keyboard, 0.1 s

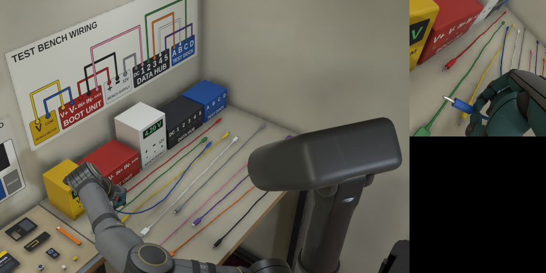R -236 938 887, -12 99 -4, 63 10 77, 0, tips 13 34 90, 16 46 92, 5 36 58. Base. Camera 995, 1 61 80, 100 -2 0

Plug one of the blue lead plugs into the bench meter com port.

> thumb 1 2 -1
